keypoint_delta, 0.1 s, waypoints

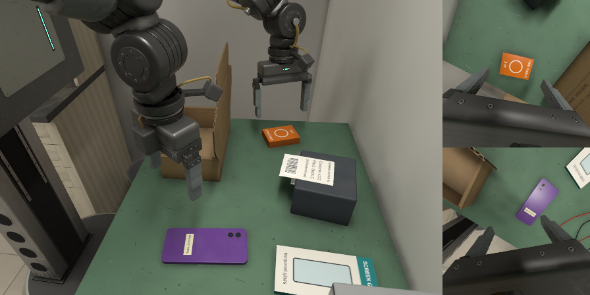R -91 340 363, 1 100 0, 70 0 -71, 98. L 139 388 650, 3 99 -16, -98 0 -19, 110. Base. Camera 474, -2 61 79, 100 3 0

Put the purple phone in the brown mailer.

R521517479536500525465500476 L501500499499499501498500503 B500500500
